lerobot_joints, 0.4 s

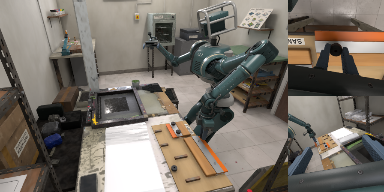R joints 45 41 -1 91 -55 88 -42, 467 -229 375, 7 100 -7, 100 -8 -5, 110. L joints 30 131 -76 127 102 -41 0, 159 512 75, 0 1 -100, -8 100 1, 25. Torso joints 365. Base. Camera 406 1254 701, 7 -88 -47, -100 -7 -2
{"right_j1.pos": 44.8, "right_j2.pos": 41.0, "right_j3.pos": -1.2, "right_j4.pos": 91.4, "right_j5.pos": -54.7, "right_j6.pos": 88.1, "right_j7.pos": -41.8, "right_grip.pos": 100, "left_j1.pos": 30.2, "left_j2.pos": 131.0, "left_j3.pos": -76.0, "left_j4.pos": 127.1, "left_j5.pos": 102.2, "left_j6.pos": -41.4, "left_j7.pos": 0.2, "left_grip.pos": 23, "t1.pos": 364.6, "forward.pos": 0.0, "left.pos": 0.0, "turn_left.pos": 0.0}

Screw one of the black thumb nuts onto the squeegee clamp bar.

{"right_j1.pos": 44.8, "right_j2.pos": 41.0, "right_j3.pos": -1.2, "right_j4.pos": 91.4, "right_j5.pos": -54.7, "right_j6.pos": 88.1, "right_j7.pos": -41.8, "right_grip.pos": 100, "left_j1.pos": 24.1, "left_j2.pos": 132.5, "left_j3.pos": -74.5, "left_j4.pos": 126.9, "left_j5.pos": 106.0, "left_j6.pos": -36.9, "left_j7.pos": 46.3, "left_grip.pos": 0, "t1.pos": 364.6, "forward.pos": 0.2, "left.pos": 0.1, "turn_left.pos": 0.0}
